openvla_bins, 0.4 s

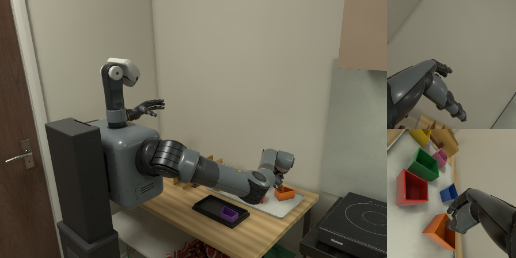R 401 271 1505, 34 84 42, -33 -31 89, 16, tips 16 31 124, 25 63 125, 6 63 125, -13 40 67. L -184 -106 1653, 97 12 -21, -24 59 -77, 96, tips 17 13 122, 29 -106 123, 6 -107 125, -18 -107 121. Base. Camera 795, -3 -95 -31

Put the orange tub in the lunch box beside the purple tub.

128 138 131 128 128 128 5 128 135 128 127 121 128 128 123 128 128 128 128 128 128 128 128 128 128 255 128 128 128 128 128 128 128 128 128 128 128 128 128 128 128
